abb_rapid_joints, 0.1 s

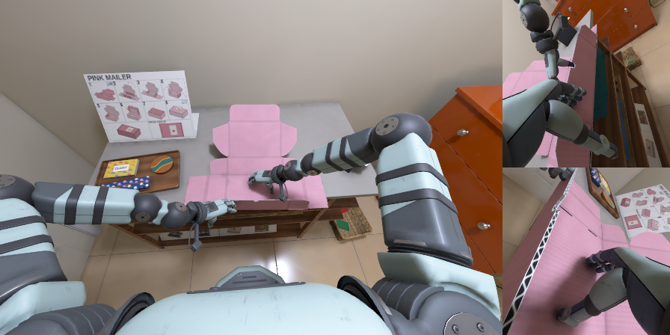R joints 100 21 28 97 -7 3 -80, 479 -72 813, 1 3 -100, 46 89 3, 81, tips 13 -7 102, 18 89 104, 4 90 105, -11 90 102. L joints 93 48 48 132 11 29 -94, 347 81 859, 3 -6 -100, -52 85 -7, 81, tips 13 11 103, 18 -89 104, 4 -90 105, -11 -89 102. Torso joints 773. Base. Head -4 56. Camera 124 -4 1494, 56 -4 -83, -7 -100 0
T_ROB_R: MoveAbsJ [100.4,21.5,28.3,97.1,-6.5,2.9,-80.0], vmax, fine, tool0;
T_ROB_R: g_MoveTo 80.6;
T_ROB_R: Set_thumb [13.4,-7.2,102.4];
T_ROB_R: Set_index [17.6,88.9,103.9];
T_ROB_R: Set_middle [3.5,89.6,105.3];
T_ROB_R: Set_ring [-10.5,89.9,102.2];
T_ROB_L: MoveAbsJ [93.5,48.4,47.5,132.3,11.4,28.7,-93.9], vmax, fine, tool0;
T_ROB_L: g_MoveTo 80.6;
T_ROB_L: Set_thumb [12.7,10.6,103.2];
T_ROB_L: Set_index [18.0,-89.2,104.2];
T_ROB_L: Set_middle [3.6,-89.7,105.0];
T_ROB_L: Set_ring [-10.9,-89.3,102.2];
Set_torso [772.9];
Set_base [0.0,0.0,0.0];
Set_head [-4.0,55.9];

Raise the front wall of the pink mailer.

T_ROB_R: MoveAbsJ [99.5,21.5,28.1,96.7,-6.6,3.0,-80.0], vmax, fine, tool0;
T_ROB_R: Set_thumb [17.8,-7.0,102.6];
T_ROB_R: Set_index [17.8,89.0,104.3];
T_ROB_R: Set_middle [2.7,87.6,106.0];
T_ROB_L: MoveAbsJ [93.3,56.9,45.3,129.4,8.2,20.7,-102.7], vmax, fine, tool0;
T_ROB_L: Set_thumb [12.6,10.3,103.3];
T_ROB_L: Set_index [17.2,-88.9,103.9];
T_ROB_L: Set_middle [3.4,-89.6,105.9];
T_ROB_L: Set_ring [-11.9,-89.6,102.0];
Set_base [-0.1,0.0,0.0];
